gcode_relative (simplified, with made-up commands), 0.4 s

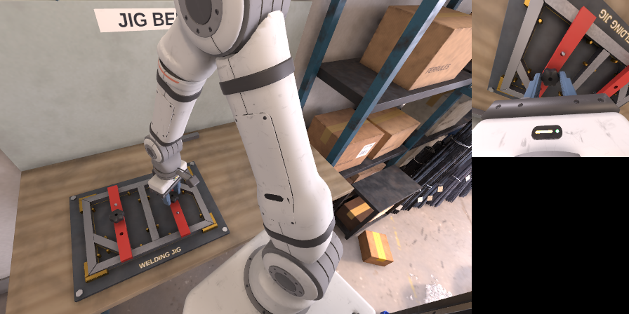R 434 69 58, 0 0 -100, -38 92 0, 38. Base. Camera 57 222 671, 46 -51 -73, -65 -76 12

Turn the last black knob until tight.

G91 G1 X0.0 Y0.0 Z0.0 A0.0 B0.0 C5.1 S47.6
